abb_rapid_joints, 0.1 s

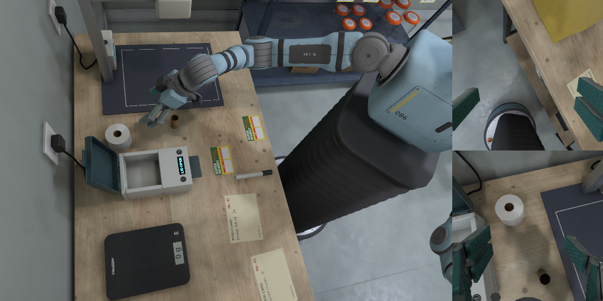R joints 28 60 82 30 -91 46, 420 -631 1062, 29 -48 -83, -86 -50 0, 96. L joints 56 4 76 13 -114 -158, 565 206 1070, 31 -15 -94, 27 -93 24, 120. Torso joints 420. Camera 755 -302 1800, -43 -10 -90, -54 82 17
T_ROB_R: MoveAbsJ [28.1,59.8,81.6,30.2,-90.5,46.2], vmax, fine, tool0;
T_ROB_R: g_MoveTo 96.5;
T_ROB_L: MoveAbsJ [56.2,4.4,75.7,13.3,-113.8,-158.1], vmax, fine, tool0;
T_ROB_L: g_MoveTo 120.0;
Set_torso [419.6];

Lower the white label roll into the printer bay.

T_ROB_R: MoveAbsJ [42.8,56.2,67.4,27.5,-85.2,25.2], vmax, fine, tool0;
T_ROB_R: g_MoveTo 98.1;
T_ROB_L: MoveAbsJ [56.2,4.4,75.6,13.4,-113.8,-158.1], vmax, fine, tool0;
